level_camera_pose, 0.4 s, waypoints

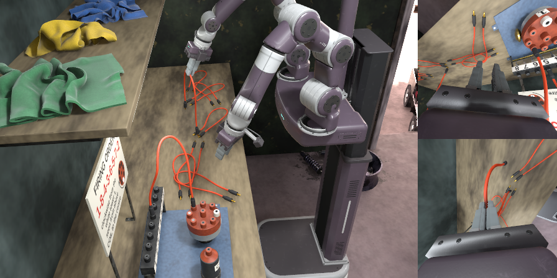R -116 642 1368, -43 90 2, 83 39 40, 6. L 1 756 965, -31 92 24, -61 -1 -79, 24. Base. Camera 1831, -3 58 81, 100 6 0
R471661592457590502583539540006 L500689491469592524439499421024 B500500500

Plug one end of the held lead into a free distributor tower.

R480653582455589493570540559000 L501690492471593522438499422064
